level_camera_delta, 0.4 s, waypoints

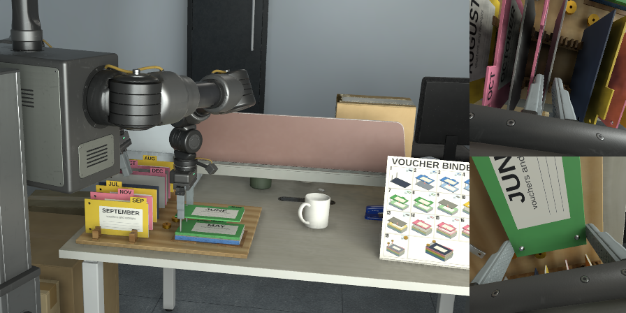R -127 644 1750, 0 100 0, -15 0 -99, 104. L -323 583 1902, 30 95 -5, -15 0 -99, 14. Base. Camera 1489, 1 27 96, 100 -3 0

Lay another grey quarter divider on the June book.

R500510501500500500491 L500512500500500499486 B500500500
